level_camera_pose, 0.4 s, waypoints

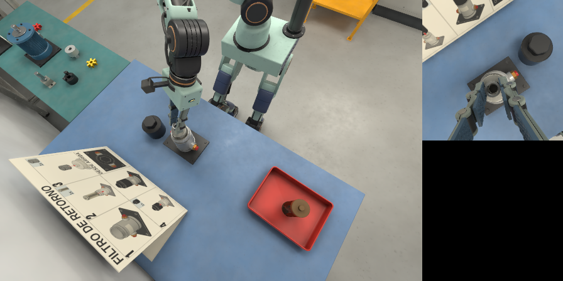R -150 548 263, -30 93 -21, -57 0 82, 24. Camera 721, -7 93 35, 100 8 0
R462637316470593479443500582024

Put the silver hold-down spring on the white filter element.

R462639316470593479443500582018
